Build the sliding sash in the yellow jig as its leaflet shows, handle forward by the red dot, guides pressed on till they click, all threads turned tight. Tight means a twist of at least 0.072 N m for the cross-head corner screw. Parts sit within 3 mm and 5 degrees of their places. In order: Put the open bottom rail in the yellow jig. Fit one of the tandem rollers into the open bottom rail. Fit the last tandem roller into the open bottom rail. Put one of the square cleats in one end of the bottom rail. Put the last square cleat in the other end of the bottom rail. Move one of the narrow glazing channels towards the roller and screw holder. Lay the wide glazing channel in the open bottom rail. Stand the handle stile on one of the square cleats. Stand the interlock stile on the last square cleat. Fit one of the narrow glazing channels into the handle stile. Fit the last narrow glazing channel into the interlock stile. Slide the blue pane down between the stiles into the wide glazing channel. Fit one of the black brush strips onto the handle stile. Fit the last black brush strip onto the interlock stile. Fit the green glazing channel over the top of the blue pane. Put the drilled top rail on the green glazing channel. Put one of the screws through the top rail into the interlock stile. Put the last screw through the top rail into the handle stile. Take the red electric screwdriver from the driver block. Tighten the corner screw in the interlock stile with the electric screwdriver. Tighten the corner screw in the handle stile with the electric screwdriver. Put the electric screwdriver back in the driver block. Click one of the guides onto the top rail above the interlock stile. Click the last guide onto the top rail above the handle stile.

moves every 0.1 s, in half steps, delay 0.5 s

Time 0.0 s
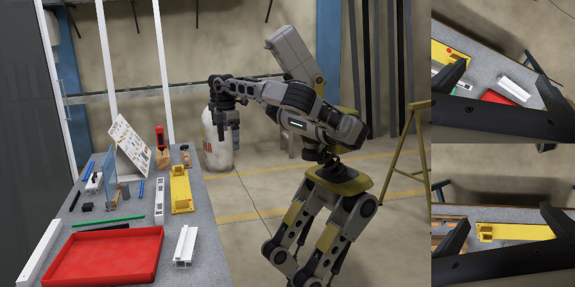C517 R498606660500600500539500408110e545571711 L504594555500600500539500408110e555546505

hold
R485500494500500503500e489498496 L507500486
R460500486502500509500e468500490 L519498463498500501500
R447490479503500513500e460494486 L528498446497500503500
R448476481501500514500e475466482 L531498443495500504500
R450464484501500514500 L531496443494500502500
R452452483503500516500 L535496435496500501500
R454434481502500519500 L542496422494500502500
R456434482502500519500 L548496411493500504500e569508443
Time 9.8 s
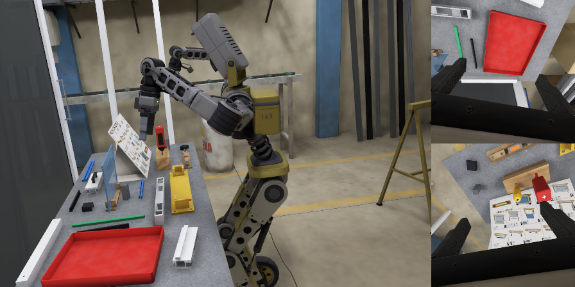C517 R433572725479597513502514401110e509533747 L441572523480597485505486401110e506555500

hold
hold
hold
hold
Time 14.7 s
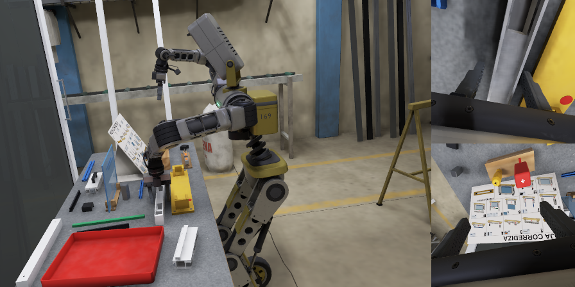C517 R422572716478597511511514402110e495533745 L428665598500600500599500512049e453576540

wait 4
L500474500500502500500
L501450502500506500500
L501448504500518500500
L505462506500532500500
L505472506500538500500
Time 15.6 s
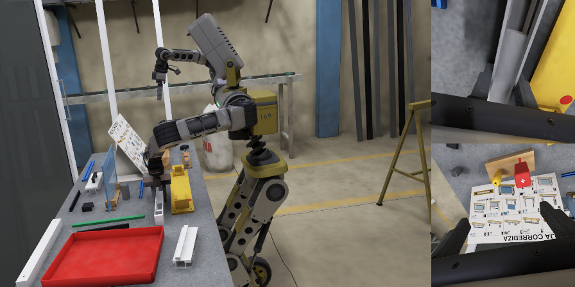C517 R422572716478597511511514402110e495533745 L428665598500600500599500512032e453576540

L505478506500538500500e500482500
L504480507500538500500e498484504
L504478507500538500500e500484503
L505478506500536500500e500484503
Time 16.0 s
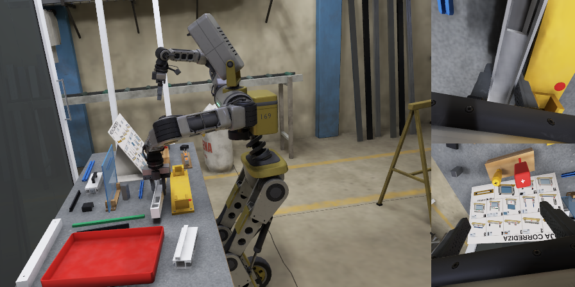C517 R422572716478597511511514402110e495533745 L428656599500600500600500498032e454571539

L505478506500536500500
L504478507500538500500
L504480507500538500500
L504478507500536500500
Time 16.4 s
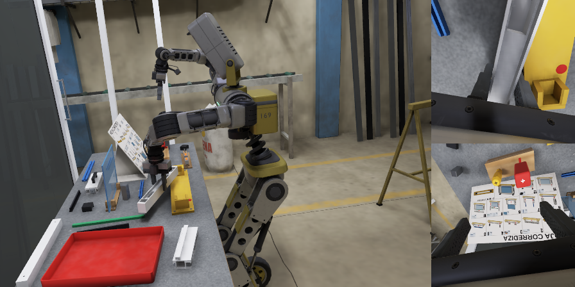C517 R422572716478597511511514402110e495533745 L429651600500600500595500469032e453567539

L505478506500536500500
L505480506500538500500
L505480506500536500500
L504482505500530500500
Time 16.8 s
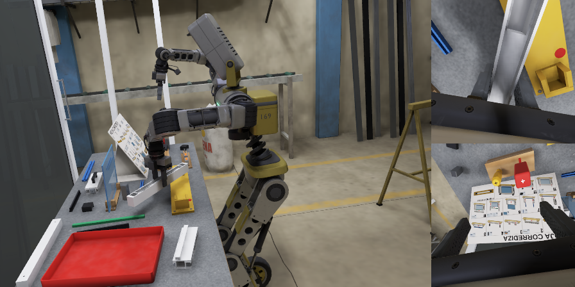C517 R422572716478597511511514402110e495533745 L430647602500600500582500443032e453565539

L504486505500524500500
L504486507500526500500
L505484509500532500500e498488507
L506484511500536500500e498488507
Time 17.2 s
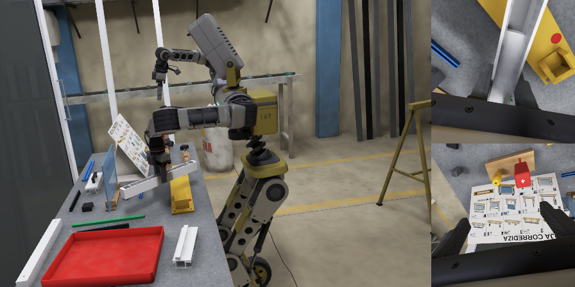C517 R422572716478597511511514402110e495533745 L431643603500600500564500423032e454563539

L506486511500538500500e498492507
L507490512500538500500e498494507
L510492512500536500500
L511494514500536500500
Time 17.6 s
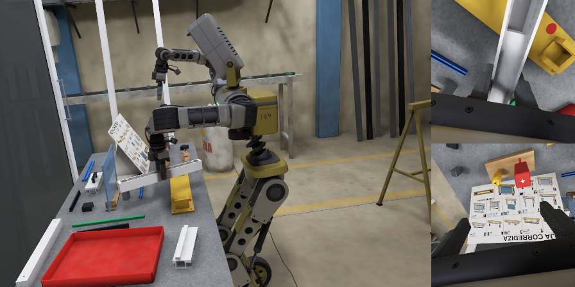C517 R422572716478597511511514402110e495533745 L432639605500600500545500411032e454561540

L511496517500538500500
L512498518500538500500
L512498518500538500500
L512498518500538500500
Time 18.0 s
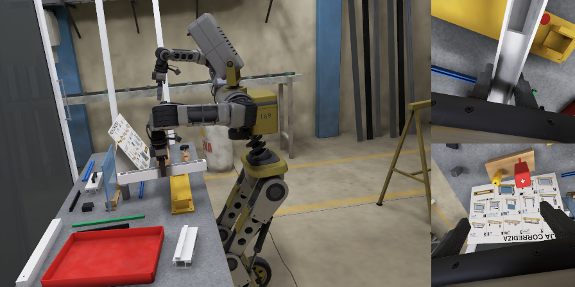C517 R422572716478597511511514402110e495533745 L434637607500600500518500402032e453560541

L512498518500538500500
L512498518500538500500
L512500518500538500500e494496521
L512500518500536500500
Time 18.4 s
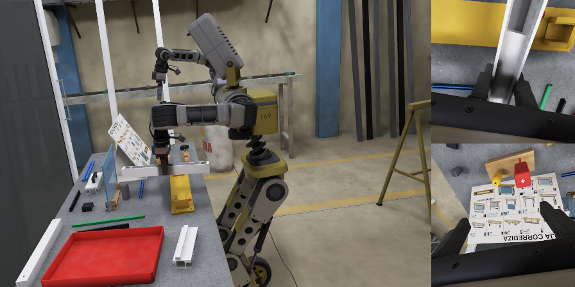C517 R422572716478597511511514402110e495533745 L436637611500600500489500401032e452560543

L511500517500536500500
L511502517500538500500
L510506515500538500500
L510508515500538500500
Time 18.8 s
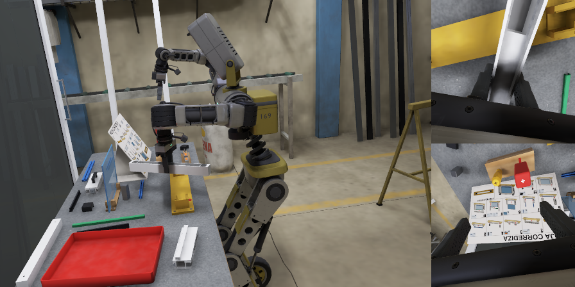C517 R422572716478597511511514402110e495533745 L439637615500600500461500408032e451561547

L510508515500538500500
L510510515500536500500
L509512514500536500500
L507514512500538500500e496504517
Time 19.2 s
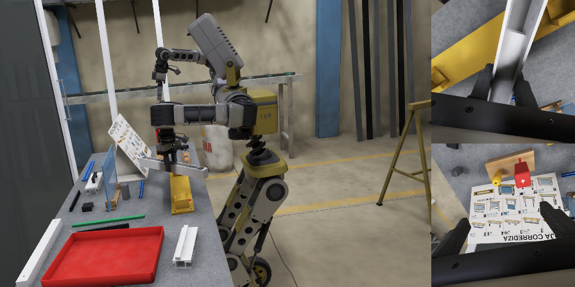C517 R422572716478597511511514402110e495533745 L442638618500600500436500423032e450561550

L509514511500538500500e496502514
L510514512500538500500e496508514
L509514514500538500500e497508515
L507514512500534500500
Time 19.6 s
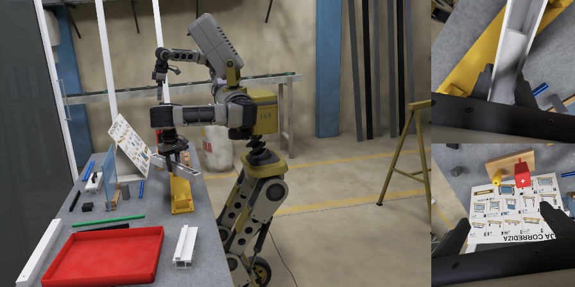C517 R422572716478597511511514402110e495533745 L444640622500600500417500444032e449563553

L506516511500530500500
L505526506500520500500
L503536503500510500500
L501524502
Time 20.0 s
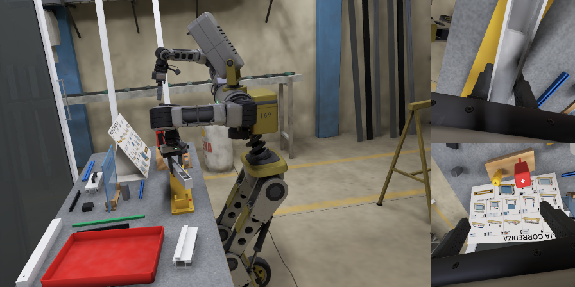C517 R422572716478597511511514402110e495533745 L446644624500600500404500471032e448565556

hold
hold
L502504499497500500500
L503510497494500499500
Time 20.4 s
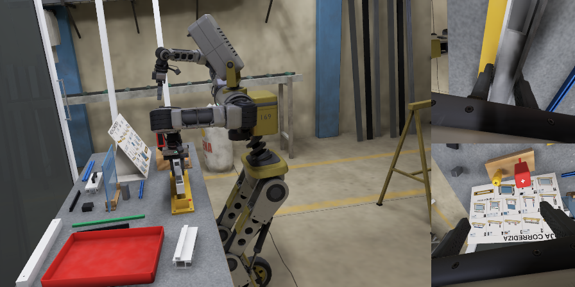C517 R422572716478597511511514402110e495533745 L447650626500600500401500487032e447569559

L502514499
L500512500498500501500
L500508503
L501502504
L500502503
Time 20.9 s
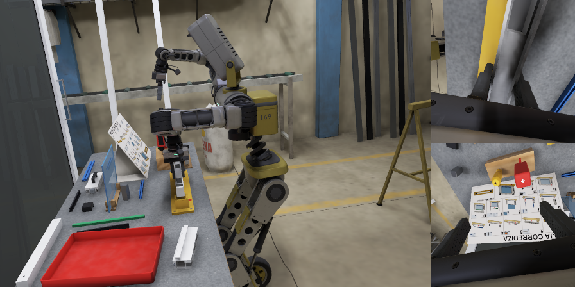C517 R422572716478597511511514402110e495533745 L447651626500600499401500487032e447570560

L498504501503500500500
L500504500506500501500
L502506499
L500510497503500500500
